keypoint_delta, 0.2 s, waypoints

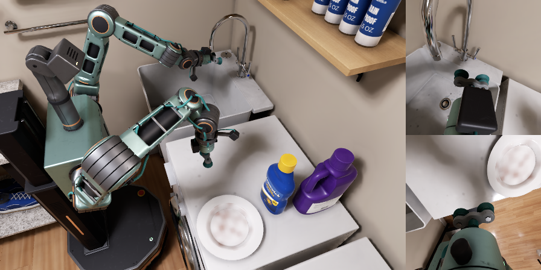R 12 721 527, 0 100 1, 25 1 -97, 40. L 64 676 1060, 76 35 55, 58 2 -81, 40. Camera 1755, 0 75 66, 100 0 0

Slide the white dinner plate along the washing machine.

R521516459501501498497500498 L492490491487537490488536491
